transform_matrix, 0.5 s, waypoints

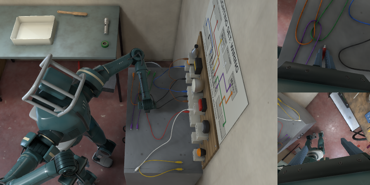R 323 -252 1339, 0 0 -100, 0 -100 0, 110. L 314 379 915, -22 39 -89, 87 49 0, 11. Base. Camera 671 -365 2421, -26 46 -85, 88 47 -1
right matrix: 1.000 0.000 0.000 0.323 0.000 -1.000 0.001 -0.252 0.000 -0.001 -1.000 1.339; gripper: 0.110
left matrix: -0.437 0.872 -0.219 0.314 0.779 0.489 0.393 0.379 0.450 0.001 -0.893 0.915; gripper: 0.011
base: 0.000 0.000 0.000

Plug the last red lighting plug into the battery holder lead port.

right matrix: 1.000 0.000 0.000 0.322 0.000 -1.000 0.001 -0.252 0.000 -0.001 -1.000 1.340
left matrix: -0.011 1.000 -0.002 0.322 0.895 0.011 0.445 0.390 0.445 0.003 -0.895 1.024; gripper: 0.000
